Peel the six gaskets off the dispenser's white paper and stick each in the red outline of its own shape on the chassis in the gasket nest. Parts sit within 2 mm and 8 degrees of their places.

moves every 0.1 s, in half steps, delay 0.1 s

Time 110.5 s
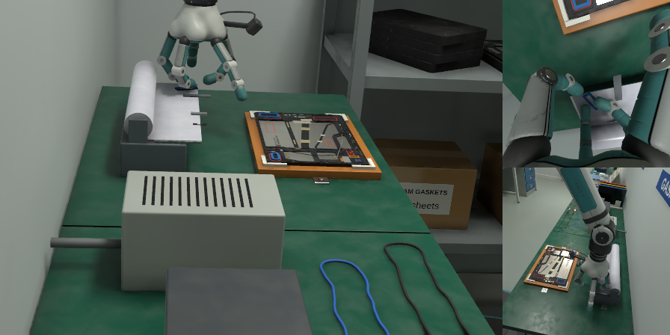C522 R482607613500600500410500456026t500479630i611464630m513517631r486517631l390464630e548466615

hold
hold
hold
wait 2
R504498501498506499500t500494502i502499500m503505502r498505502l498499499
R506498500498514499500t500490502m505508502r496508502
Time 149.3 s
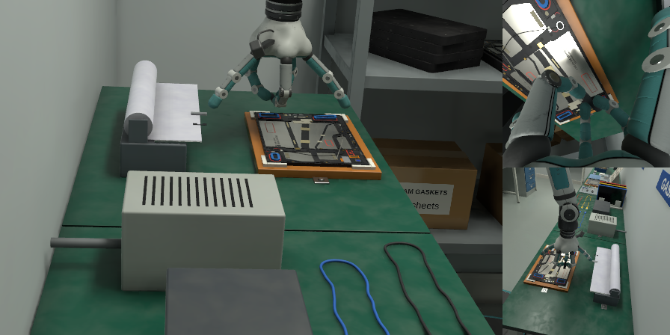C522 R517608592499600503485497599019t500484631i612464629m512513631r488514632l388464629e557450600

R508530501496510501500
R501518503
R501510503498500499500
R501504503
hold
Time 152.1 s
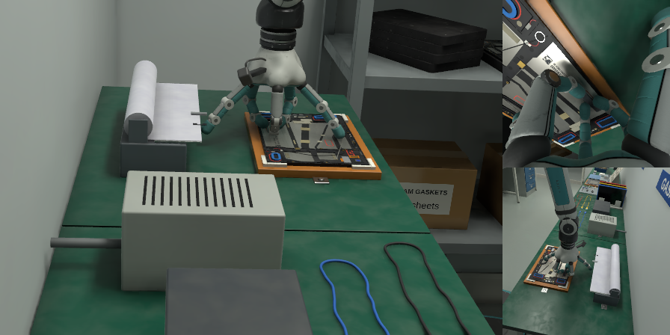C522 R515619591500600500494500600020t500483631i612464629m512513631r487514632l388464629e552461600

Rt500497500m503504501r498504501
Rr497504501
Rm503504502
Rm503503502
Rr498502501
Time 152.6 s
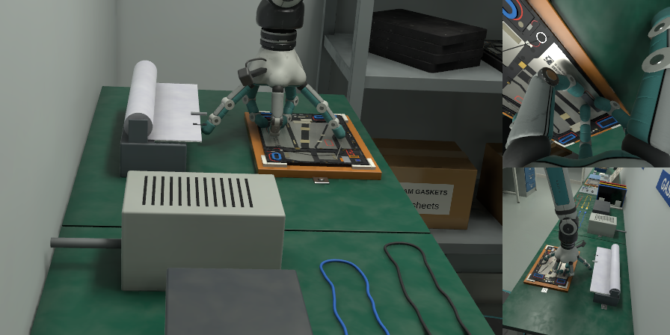C522 R515619591500600500494500600026t500480631i612464629m513516630r485517632l388464629e552461600

Rm504503502
hold
Rr499501501
Rm504502502
Rm505502502
Rr500500501
Rm505502503
hold
R499494502m505502503
R499486502r500500501
R504472501r500499500
R516454503500496500500t500499501m500501501r501499500
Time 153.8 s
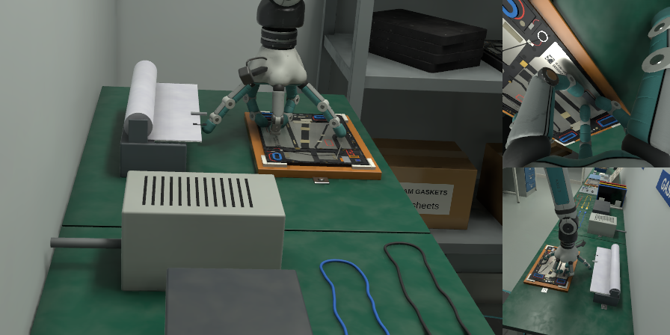C522 R515618591500600500494500600029t500480631i612464629m516517632r485518633l388464629e552460600

R513442498500478500500t500498501m496500499r501500500l499500500
R495432490500448500500i501500500
R474444483500424500500t500498501r501501500
R460470474500408500500m498500500
R455490470500402500500
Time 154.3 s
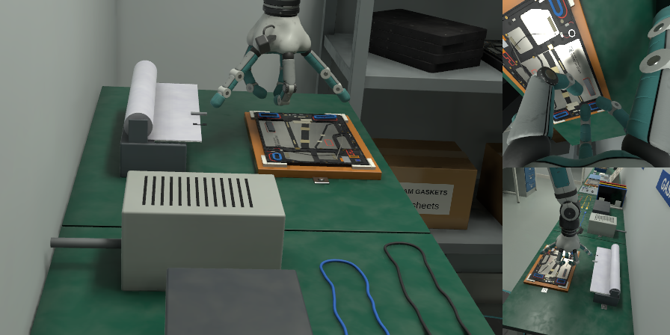C522 R514604589500600500460500592029t500478632i613463629m514518632r486517632l387463629e557449600

R453494470500400500500
R449492470500402500500
R444494471500404500500
R437498475500418500500
R429500480500442500500
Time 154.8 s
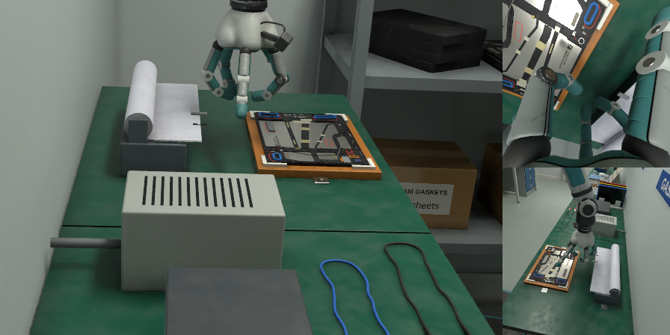C522 R500602581500600500403500525029t500478632i613463629m513518632r486518633l387464629e556455596

R436500489499466502500
R455500495499482502500
R475500498499492502500
R488500498500496500500
R494498500
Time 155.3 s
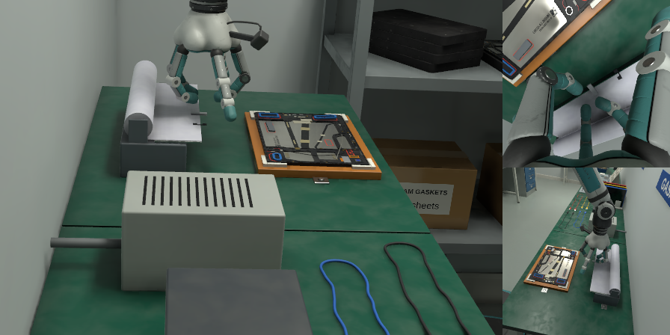C522 R486603577500600500400500493029t500478632i613463629m513518632r486518633l387464629e552464596

hold
hold
hold
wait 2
R501508496r501500500
R501518492t500503498i499500501m498497498r503497498l502500502
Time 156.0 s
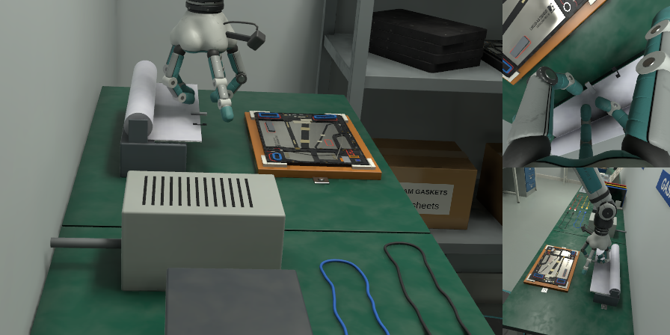C522 R485603577500600500400500493029t500478632i613463629m513518632r486518633l387464629e552465596

R501522492t500501500i500500499m499499500r501499500l500499500
R501520496499498502500t500503499i499500500m499498499r502498499l501500501
R503514499t500506497i497501502m497495497r503495497l503501502
R502506501t500500501i502499498m500500501r500500501l499500499
Ri502499498
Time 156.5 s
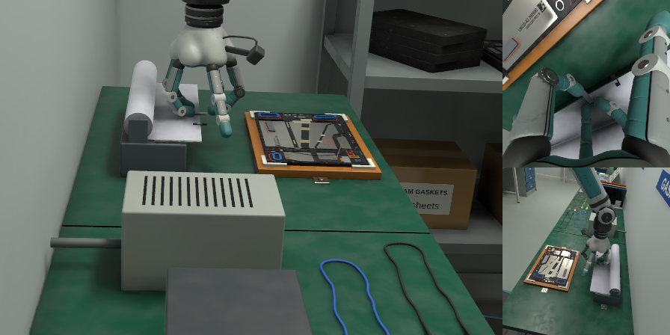C522 R485608575500600500400500492023t500481631i608465633m512516631r489516631l389463631e551469594

Ri506498495r499503502
Ri504499496m501502502l499500499
Rm501502502r498503502
Ri504499496
Ri502499498m502503502
hold
Ri503499498
Rt500502500i504499497m500500501r500500501
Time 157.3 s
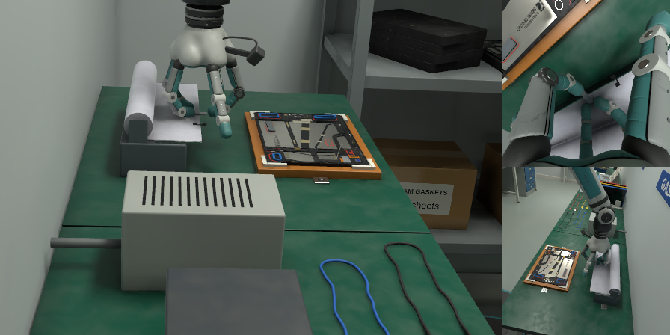C522 R485608575499600500400499492025t500480633i609464632m512516632r488517632l387463629e551470594

Rt500501499
Rt500502498i500501500m499499499r501499499l503501503
Rt500502499i497501503m499499499r501499499l505502505
Ri497501503l506502505
Ri498500502l505502505
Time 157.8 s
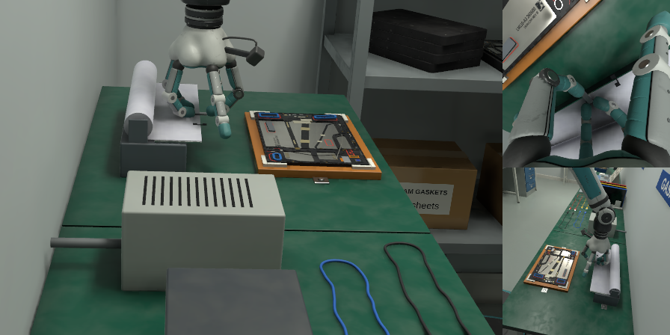C522 R485608575500600500400500492022t500482631i609465633m511515631r489516631l390464632e551470594

hold
Ri498500501l504501503
Rl502500501
Ri498501501
Ri496502503l502501501
Ri496502503
hold
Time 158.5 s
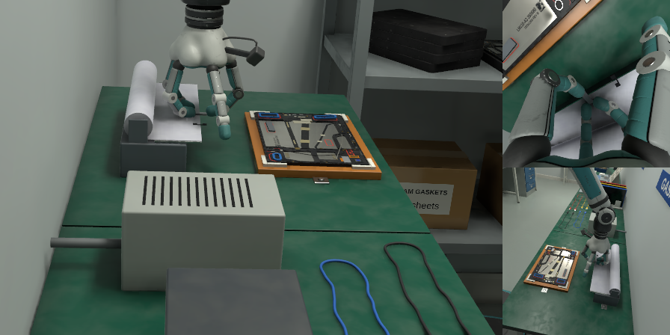C522 R485608575500600500400500492021t500482632i605466636m511515631r489515631l396466636e551470594

hold
R501492503l501500501
R501484503
R502482501m499499500
R502486501
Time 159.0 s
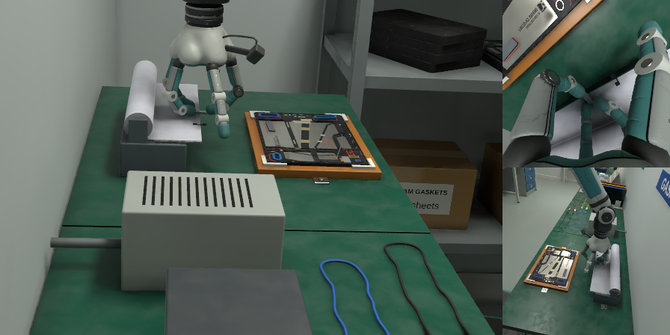C522 R485607575500600500400500492021t500483631i602467638m511515631r489515631l398467638e551469594

R502492501r501499500
hold
hold
Ri501499499l499500499
hold
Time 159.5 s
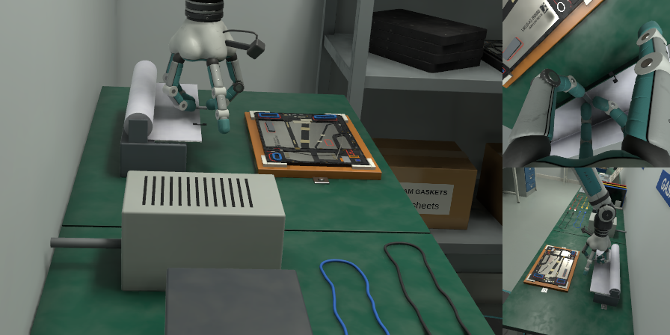C522 R485606575500600500400500492020t500482632i602467638m511515632r489515632l399467638e552467594

hold
hold
Ri501500499
Rl499500499
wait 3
R516494503500506500500i508497493l491497492
R532492505500512500500
R557488506500524500500i507498494
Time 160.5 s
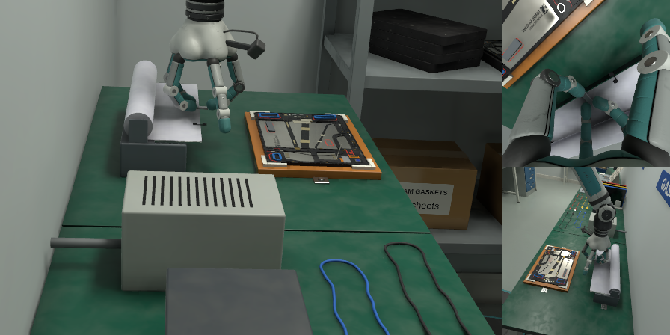C522 R486605575500600500400500493020t500482632i605466635m511515632r489515632l396466636e552466594

R578488507498538499500
R592490508498560499500
R596496509500578500500
R594502510500586500500
R588504508500590500500
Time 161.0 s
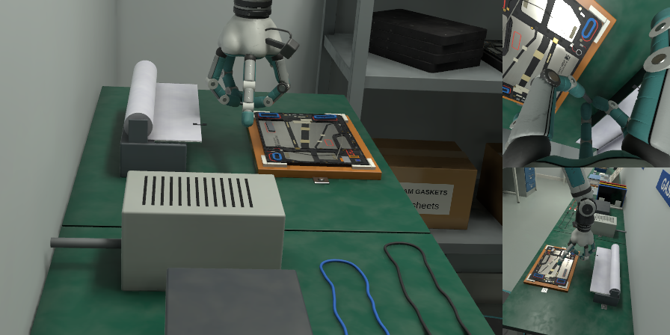C522 R506604577500600500407500537020t500482632i612464629m511515632r489515632l389464630e557454593

R585504510501592498500
R585504510499592497500
R585510510498588499500
R580516508500580500500
R563530507500554500500
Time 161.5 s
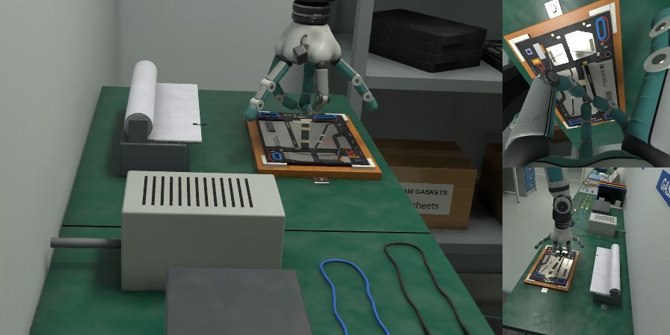C522 R529606579500600500465500594020t500482632i612464629m511515632r489515632l389464630e561447591

R543540504500528500500
R524536504500512500500
R511524504
R508512503
R506506502
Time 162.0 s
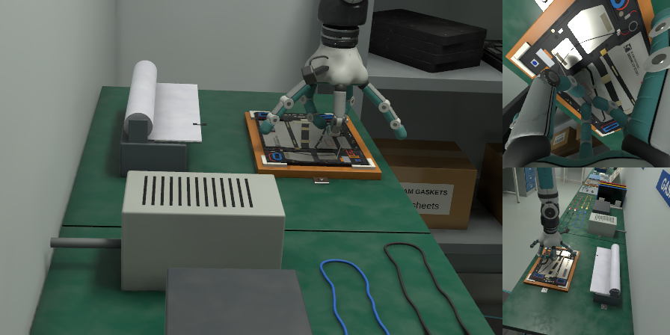C522 R539614580500600500493500600020t500482632i612464629m511515632r489515632l389464630e560452588

hold
hold
hold
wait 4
R499506502
R499514502
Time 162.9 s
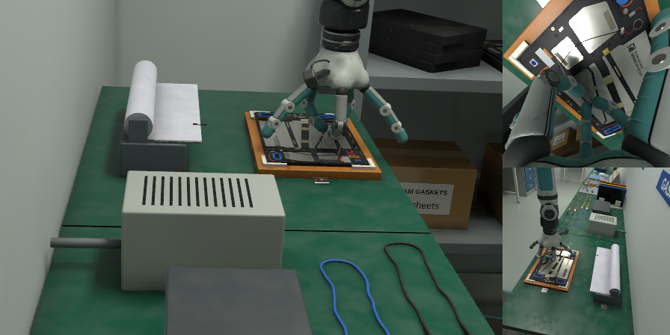C522 R539615580500600500492500600020t500482632i612464629m511515632r489515632l389464630e559453588

R499514502
R502510501
R504508501
hold
R501500503
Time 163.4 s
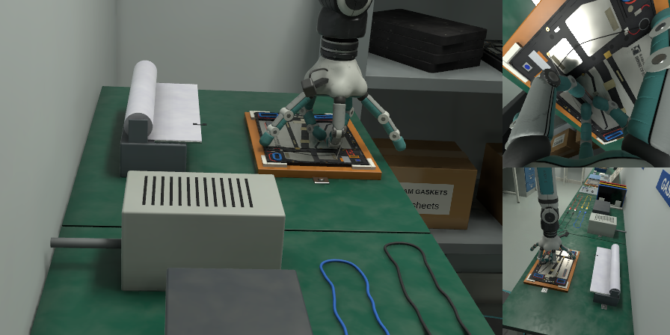C522 R539619580500600500492500600020t500483631i612464629m511515632r489515632l389464630e558456588

hold
hold
R502500501
hold
hold
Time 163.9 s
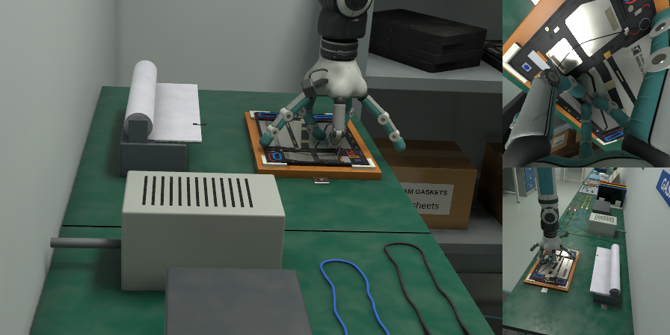C522 R539619580500600500492500600020t500483631i612464629m511515632r489515632l389464630e558456588

hold
Rl499500500
Rm500501500r500501500l500499500
Rt500499500m501501500r499501500l501500500
Rt500498500
Rm501501500
Rt500499500
Rt500499500m501502500r498502500
Rt500498500m502503501r498503501
Rm501502501r498503501
Rt500499500
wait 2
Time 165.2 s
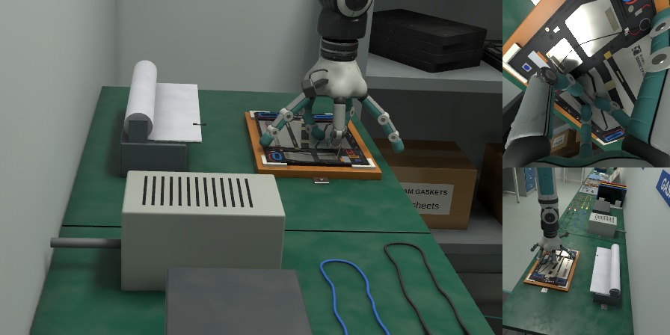C522 R539619580500600500492500600027t500479631i612464629m513517632r487518632l392465631e558456587

R501490503t500499501i501499500l496499498
R501480503500498500500t500502499m499498499r501499499
R496466499500496500500t500506497i498501502m497495497r504495497l500500501
R491454497500492500500t500510494i494502505m495492494r506492494l505501504
R472440490500476500500t500498502i500501500m501501501r499501501l499500500
R450434485500454500500i503499498r498503503
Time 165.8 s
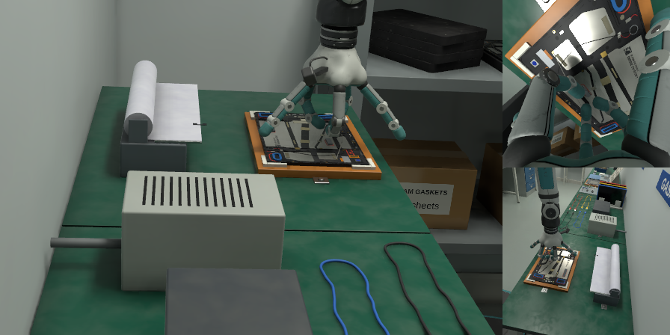C522 R538612579500600500489500599017t500484629i610464631m510513629r490514629l390464631e560451588

R433452480500432500500m503505504
R426478475498416499500
R422492474499410497500
R420494473500408500500
R420492473500408500500
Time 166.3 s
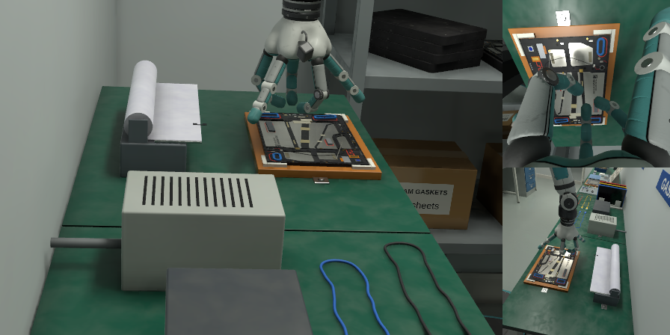C522 R520603573501600500432501573026t500479632i612464630m512517632r488517632l387464629e561448590

R420494473500410500500
R415496478498422499500
R412500481498438499500
R420500486500458500500
R436502491499474502500
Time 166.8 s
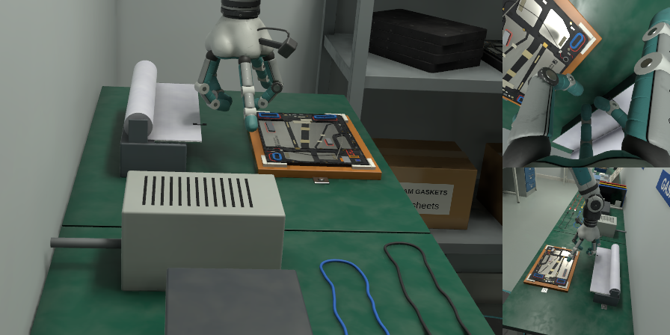C522 R497602566502600500400502507026t500479632i611464631m512517632r488517632l387464629e556460589

R457500496499486502500
R475498498499494502500
R485498499500496500500
R494500500
hold
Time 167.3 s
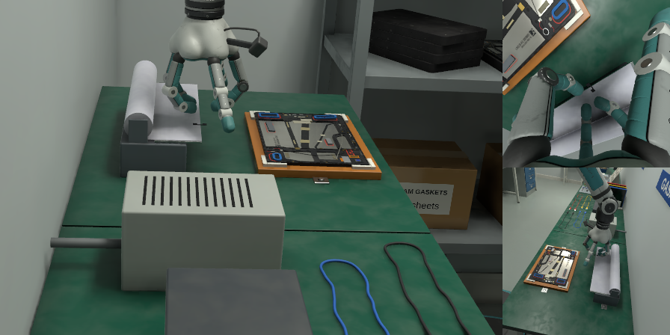C522 R486603565502600500400502493026t500479632i611464631m512517632r488517632l387464629e553468589

R500496500499500502500
R501496503
hold
hold
R502498501
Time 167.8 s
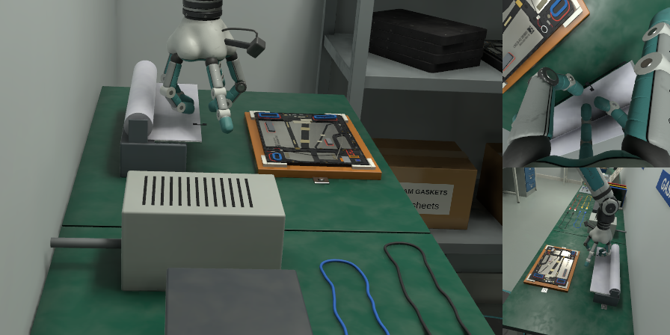C522 R485603565502600500400502493026t500479632i611464631m512517632r488517632l387464629e553468589

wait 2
R501508496
R501518492
R501522492
R503520497
R503512499
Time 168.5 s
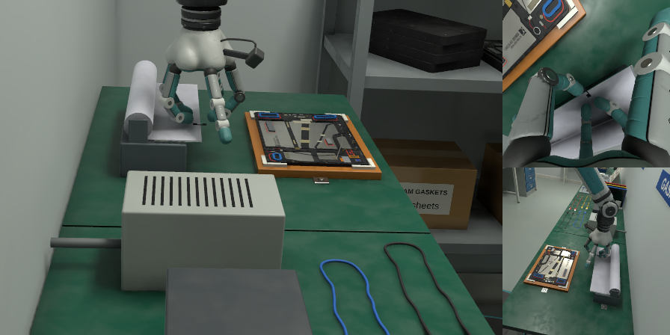C522 R485607563502600500400502493026t500479632i611464631m512517632r488517632l387464629e552472588

R502506501
R502502501
hold
Rm500501501
Rr500501501
Rm501501502r500501502
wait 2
R499502502m501502502
R495502503
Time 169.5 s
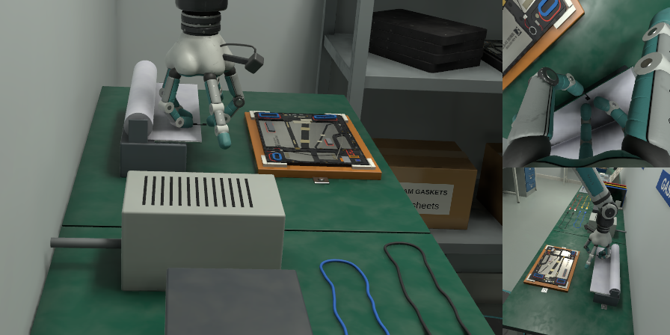C522 R485608563501600500400501493025t500479633i611464631m512516632r488516632l387464629e552474588

R491500503r500502502
R491500501r500503502
Rm501503502
R497502501499500502500t500503499
Rt500504498r499503502
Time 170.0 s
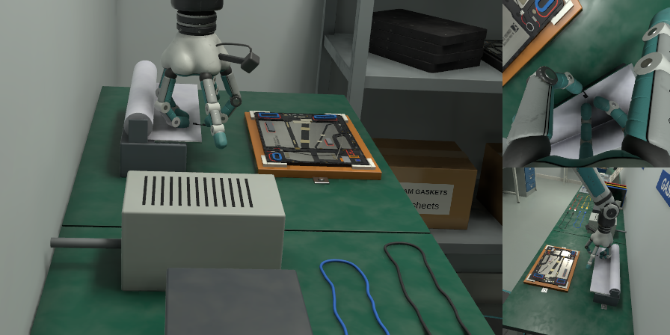C522 R483608562502600500400502493026t500477634i611464631m512516632r488516632l387464629e552475588

hold
Rm502503502
Rt500505497
Rt500506497
R499500502m502503503r498503503
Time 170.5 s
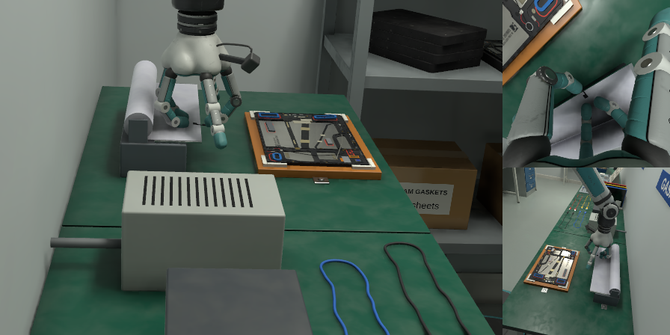C522 R483608562501600500400501493027t500477634i611464631m512516632r489516632l387464629e552475588

Rt500507497
R499500502r498503502
Rt500499501m501503502
Rt500497502
hold
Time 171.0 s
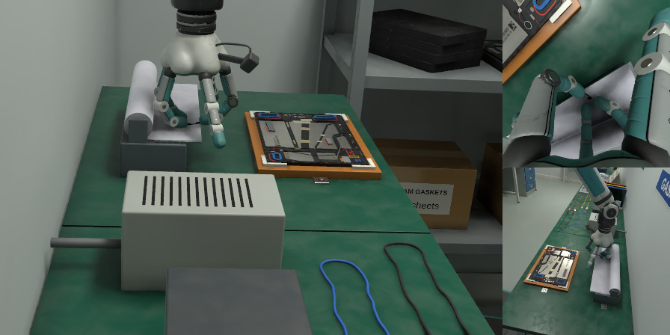C522 R483608562501600500400501493024t500482632i611464631m513517633r488517633l387464629e552475588

Rt500498501
Rt500499500
hold
Rm501502501r498502501
hold
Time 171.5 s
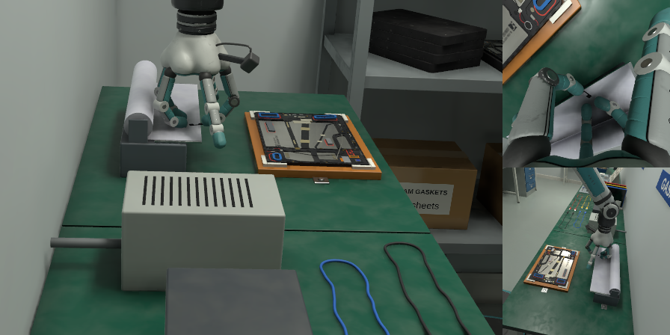C522 R483608562501600500400501493026t500479633i611464631m512517633r488518633l387464629e552475588

hold
R501500503500498500500r499501501
R499500502500496500500
R497500501500496500500
R496500501500494500500
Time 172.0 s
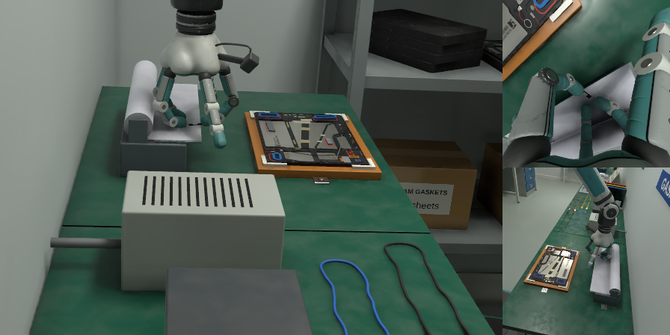C522 R483608562501600500400501491027t500479633i611464631m513517633r487518633l387464629e552475588

Rr499500501
R497500501500496500500
Rm501501501r500500501
hold
hold
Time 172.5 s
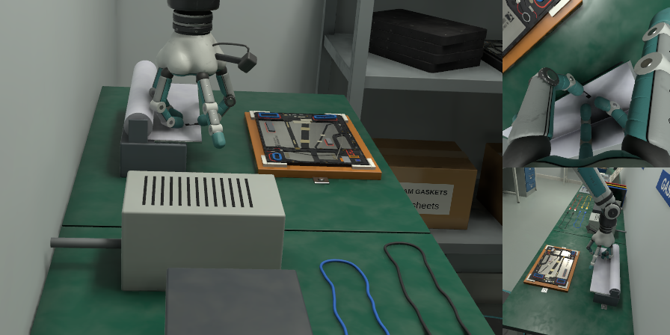C522 R481608562500600500401500487026t500479633i611464631m513517633r487517633l387464629e552476588

Rm500501501
hold
Rr501501501
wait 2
R506502502m500500501
hold
R508502503
hold
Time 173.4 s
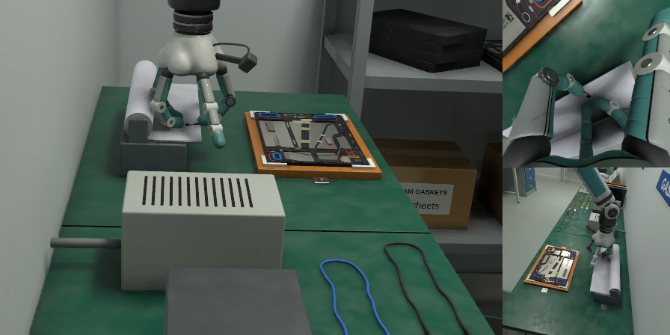C522 R481608562500600500401500487026t500479633i611464631m512517633r488517633l387464629e552476588

hold
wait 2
R503500503m500500501
R503496503m500499500r499500500
R503494503m500500499
R504494501
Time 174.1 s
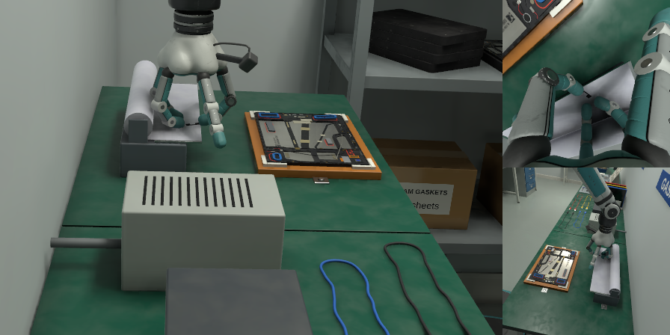C522 R482608562500600500401500487026t500479633i611464631m512517633r488517633l387464629e552475588

R504494501
hold
R501496503
hold
hold
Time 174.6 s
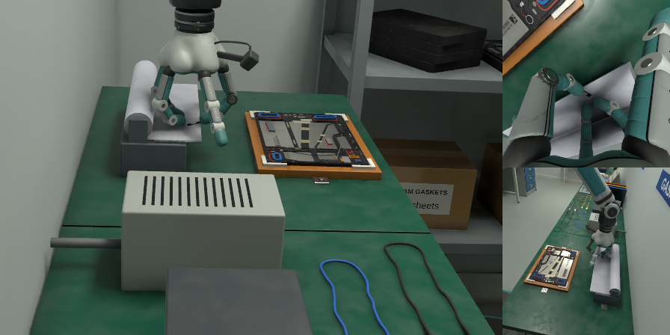C522 R482607562501600500401501487026t500479633i611464631m512517632r487517633l387464629e552475588

hold
hold
R501498498
R501498496
R501500496
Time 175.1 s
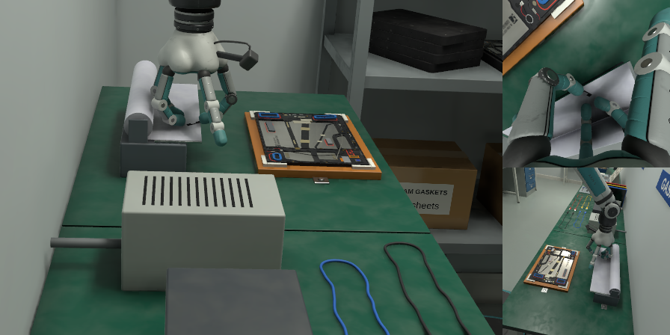C522 R482607562501600500401501487026t500479633i611464631m512517632r487517633l387464629e552475588

R503502499
R502502501
R502502501
hold
R504500501
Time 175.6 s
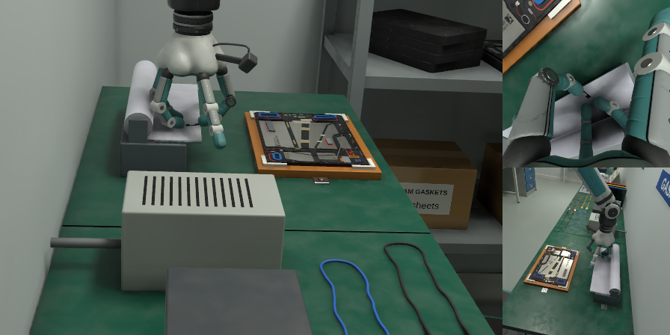C522 R482608561500600500401501487026t500479633i611464631m512517632r487517633l387464629e552476588

Rr501500500
hold
hold
Rt500503500m498498500r502497500
Rt500505500m498496500r503496500
hold
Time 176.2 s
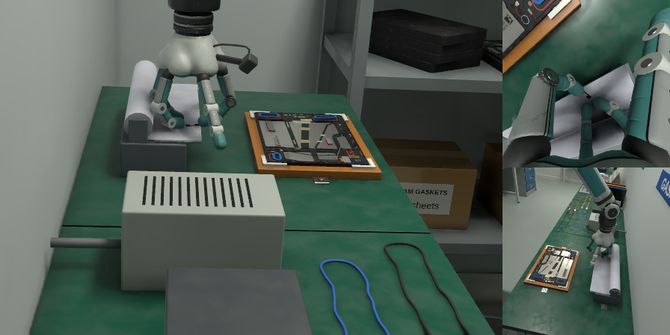C522 R482608561500600500401500487023t500481632i611464631m512516632r489516632l387464629e552476588

Rt500504500m498496500r502497500
Rt500501500i501500499m499499500r500499500l501500501
Rt500501499i499500501r501499499l503501503
Rt500502499i498501502m499499499l504501503
Ri498501502l504501503
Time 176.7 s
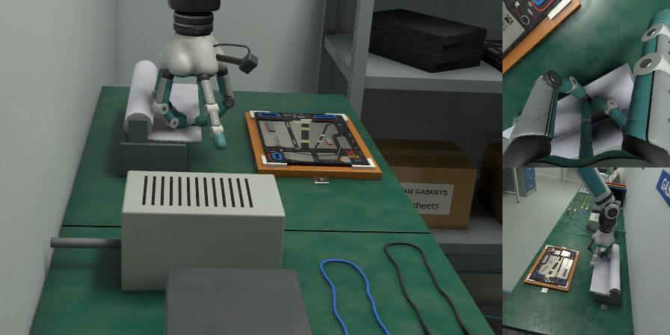C522 R482608561501600500401501487016t500485632i610464632m510513632r491513632l388464630e552476588

Ri498501502r501499500
Rl505501504
hold
R501496503i498500501l505502504
R501488503m498498499r502499499l504502503
R501482503i498500501l503501502
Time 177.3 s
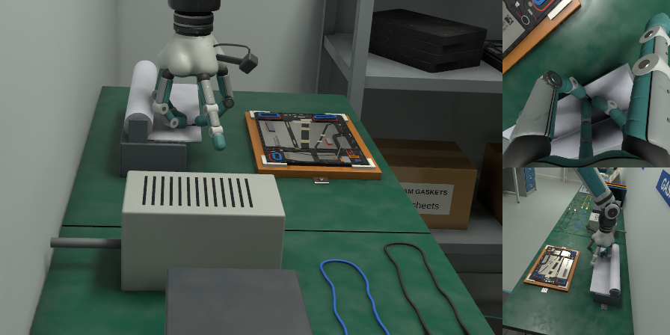C522 R482608561501600500401501487015t500485632i608465634m510514632r491512632l396466636e552476588

R502482501i496501503l503501502
R502488501i494502504
hold
hold
hold
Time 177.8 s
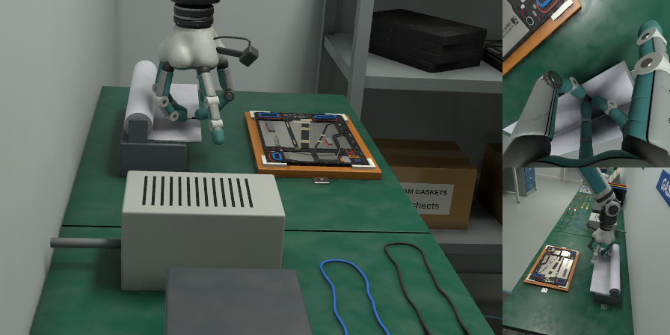C522 R482605561501600500401501487015t500485632i601467638m510514633r491512632l399467639e552474588

Ri501500499l499500499
Ri502500498
hold
Ri503499498l498499499
Ri503499498l498499498
Ri503499498m499498499
Ri503499498
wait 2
R518496504500506500500i506498495l491497493
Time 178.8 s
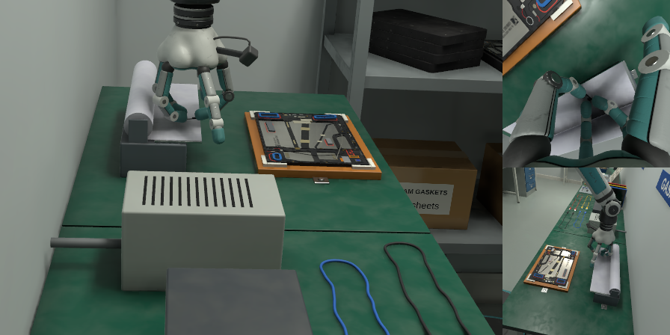C522 R482605561501600500401501487015t500485632i606466634m510513633r491512632l397467636e552474588

R536492506500512500500
R561488506500524500500
R583488509497540501500
R602492511497562501500
R611496514498580499500
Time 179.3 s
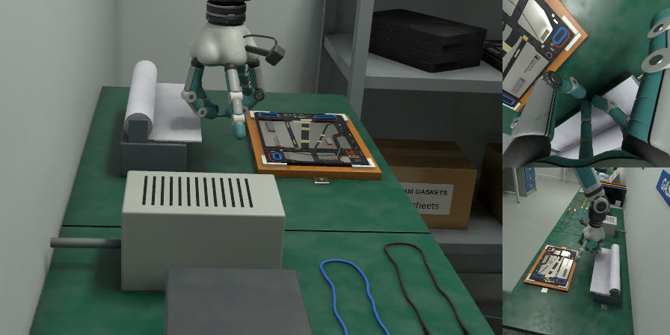C522 R496604563500600499401500512015t500485632i611464630m510513633r491512632l388464630e555463587

R611500514500590500500
R607504513500594500500
R603504514498594499500
R601504513498594499500
R597506512500590500500
